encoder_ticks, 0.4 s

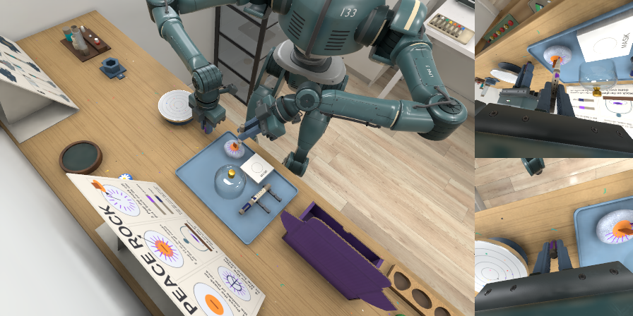R joints 83 45 -90 103 -95 87 -104, 456 -191 24, 0 0 -100, 31 95 0, 14. L joints 92 27 -97 109 -115 44 -145, 475 -65 104, 37 -60 -71, 85 53 1, 12. Torso joints 354. Base. Camera 925 64 743, -50 -14 -86, -43 90 10
2997,2559,1023,3218,962,3035,867,14,3091,2354,946,3286,742,2552,398,12,354,0,0,2048

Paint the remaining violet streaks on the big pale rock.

3000,2560,1025,3220,964,3037,868,0,3096,2377,947,3306,750,2553,391,0,354,0,0,2048
